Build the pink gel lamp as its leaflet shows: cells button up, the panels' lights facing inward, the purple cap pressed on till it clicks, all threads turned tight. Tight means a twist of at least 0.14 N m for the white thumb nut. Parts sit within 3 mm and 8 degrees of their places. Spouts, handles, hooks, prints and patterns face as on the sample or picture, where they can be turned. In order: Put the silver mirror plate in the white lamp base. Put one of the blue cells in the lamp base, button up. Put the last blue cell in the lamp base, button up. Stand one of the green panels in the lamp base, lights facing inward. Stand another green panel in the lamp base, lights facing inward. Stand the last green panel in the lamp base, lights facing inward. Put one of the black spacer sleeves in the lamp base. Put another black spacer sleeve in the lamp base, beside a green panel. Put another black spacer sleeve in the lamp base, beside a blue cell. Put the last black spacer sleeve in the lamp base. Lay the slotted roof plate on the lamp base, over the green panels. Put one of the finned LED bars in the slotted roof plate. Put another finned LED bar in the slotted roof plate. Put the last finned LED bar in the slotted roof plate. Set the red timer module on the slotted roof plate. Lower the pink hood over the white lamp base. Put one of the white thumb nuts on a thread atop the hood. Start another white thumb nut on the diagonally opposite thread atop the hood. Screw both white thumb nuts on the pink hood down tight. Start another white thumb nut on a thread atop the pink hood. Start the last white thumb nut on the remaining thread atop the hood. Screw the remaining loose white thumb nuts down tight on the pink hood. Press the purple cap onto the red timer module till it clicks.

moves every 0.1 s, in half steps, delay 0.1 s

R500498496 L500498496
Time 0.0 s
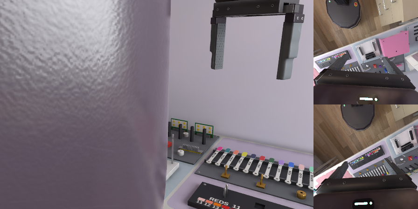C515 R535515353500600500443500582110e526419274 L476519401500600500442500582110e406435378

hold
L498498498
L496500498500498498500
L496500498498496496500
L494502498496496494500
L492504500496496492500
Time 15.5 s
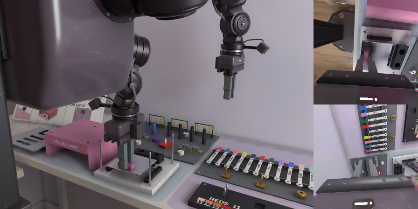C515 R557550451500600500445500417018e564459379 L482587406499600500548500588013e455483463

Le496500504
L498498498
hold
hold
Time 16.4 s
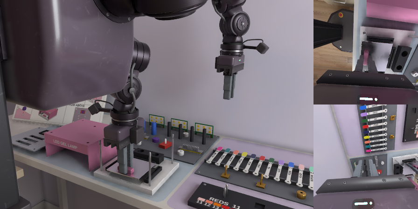C515 R557550451500600500445500417018e564459379 L482587406500600501548500588013e454483463

hold
L498500498
L500504498500498502500
L500508498
L498508498
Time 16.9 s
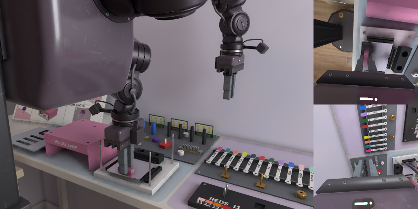C515 R557550451500600500445500417018e564459379 L482588406499600500547500588013e455483463

L498508498
L498510500
L498510500
L498510500
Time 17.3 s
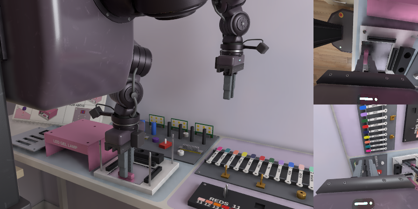C515 R557550450500600500445500417018e564459379 L482590406499600501547500588013e455485463

L498498500
hold
hold
hold
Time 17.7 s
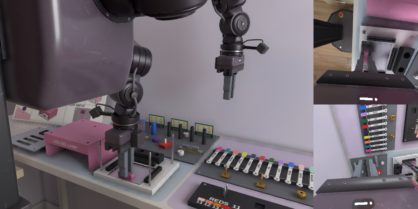C515 R557550451500600500445500417018e564459379 L482590406499600500547500588013e455485463

hold
hold
L500500498
L502500498
L502500496
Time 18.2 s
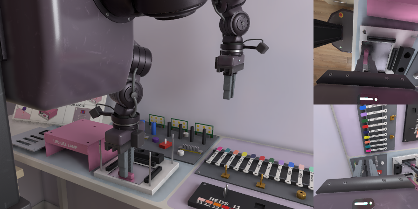C515 R557550451500600500445500417018e564459379 L482590406499600500547500588013e455485463

L502502496
hold
L500502498
hold
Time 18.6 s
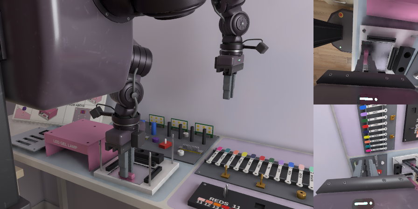C515 R556550451500600500445500417018e564459379 L482590406499600501547500588013e455485463

hold
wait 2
L502500496
hold
L502502496
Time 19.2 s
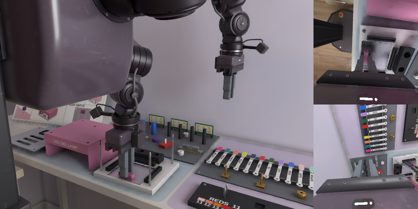C515 R557550451500600500445500417018e564459379 L482590406498600501547500588013e455485463

L502502498
L500502500
L498500500
hold
L496502498
L498502496
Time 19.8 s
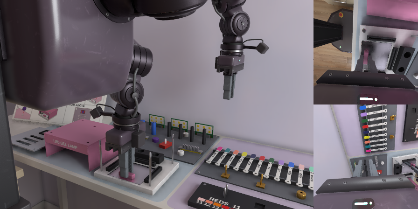C515 R557550450500600500445500417018e564459379 L482590406499600501547500588013e455485463

hold
L498500496
L500500498
hold
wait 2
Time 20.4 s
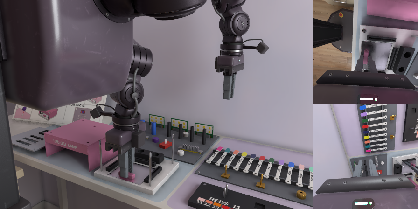C515 R557550451500600500445500417018e564459379 L482590406499600501547500588013e455485463

L500502498
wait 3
L500504498
L502508498
L502512498
L500498498
hold
L500500498
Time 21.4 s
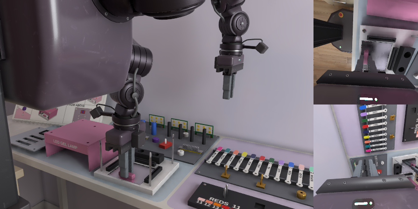C515 R557550451500600500445500417018e564459379 L482589406498600501547500588013e455485463

hold
hold
hold
L502500496
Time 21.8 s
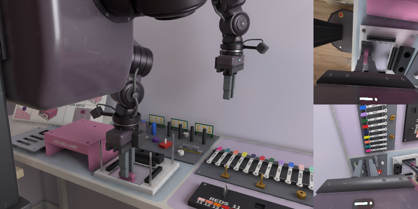C515 R557550451500600500445500417018e564459379 L482590406498600501547500588013e455485463

L504500494502500498500
hold
L504500496
L504500498
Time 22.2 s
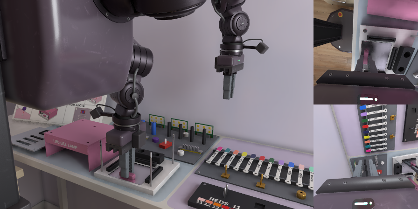C515 R557550451500600500445500417018e564459379 L483590405499600502547499588013e456485462

L502500500
L498500500
hold
L498500498500500500500
L498500496
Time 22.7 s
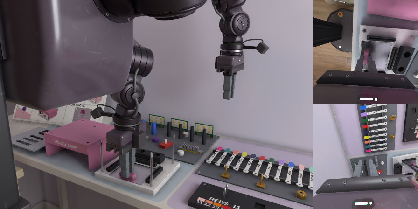C515 R557550450500600500445500417018e564459379 L483590405499600501547499588013e456485462

hold
hold
L500500498
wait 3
L500500500
L498500502
hold
L496500498
L496500496
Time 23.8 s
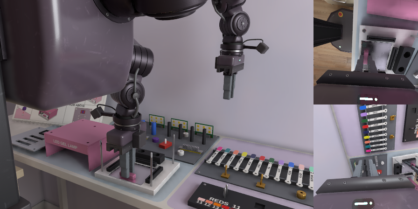C515 R557550450500600500445500417018e564459379 L483590405499600501547499588013e456485462

L496500494
L498500494
L500500494
L502500496
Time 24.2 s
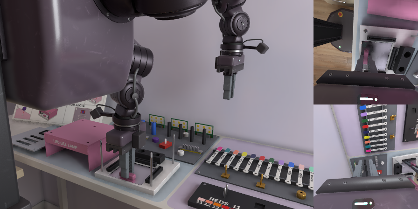C515 R557550451500600500445500417018e564459379 L483590405499600502547499588013e456486462

L504500496
L504500498
L504500500
L502500502
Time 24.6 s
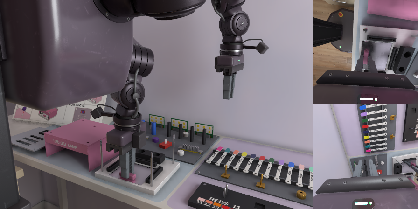C515 R557550451500600500445500417018e564459379 L483590405498600501547499588013e456486462

hold
L500500500
hold
L498498498
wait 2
L500500498500500498510
L500500498500500498508
hold
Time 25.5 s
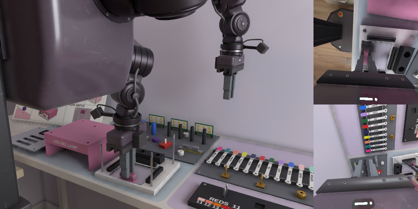C515 R557550451500600500445500417018e564459379 L483590405499600501547499588013e456486462

hold
hold
hold
L496496500
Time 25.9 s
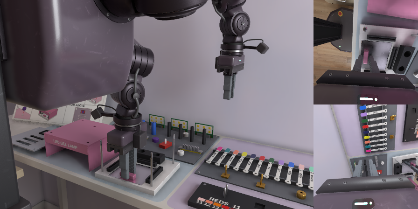C515 R557550451500600500445500417018e564459379 L484590405499600501547499588021e456486462

L496476500
L496448502
L499422518
L500404538500500500511
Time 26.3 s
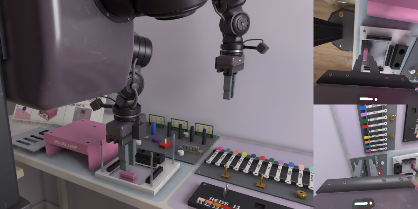C515 R557550450500600500445500417018e564459379 L483579407500600501547499588021e453479464

L501412566500502500500e437414529
L505434590e425412528
L508460608e419444528
L506482616498502500500e421476526
